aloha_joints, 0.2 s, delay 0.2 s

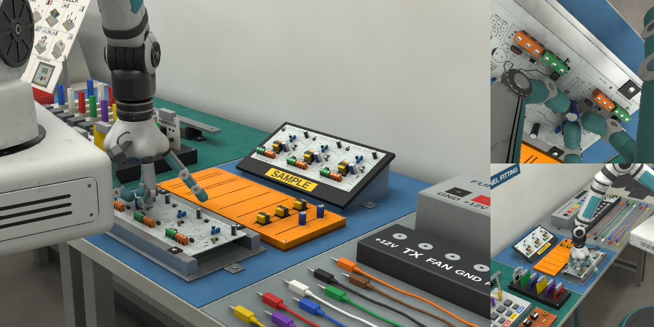R joints -48 42 113 0 26 -39, 378 352 24, 0 0 -100, 5 100 0, 19, tips 0 -18 133, 99 -32 141, 10 14 133, -10 14 133, -102 -33 138. Torso joints 736. Base. Camera -56 -691 488, 50 80 -33, 85 -52 1
[-0.833, 0.726, 1.971, 0.006, 0.446, -0.689, 0.12, 0.000, -0.018, 0.133, 0.099, -0.032, 0.141, 0.010, 0.014, 0.133, -0.010, 0.014, 0.133, -0.102, -0.033, 0.138, 0.736, 0.000, 0.000, 0.000]

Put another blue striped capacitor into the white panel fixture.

[-0.832, 0.706, 1.976, 0.006, 0.459, -0.689, 0.12, 0.000, -0.018, 0.133, 0.112, -0.037, 0.130, 0.010, 0.014, 0.133, -0.010, 0.014, 0.133, -0.109, -0.035, 0.133, 0.736, 0.000, 0.000, 0.000]
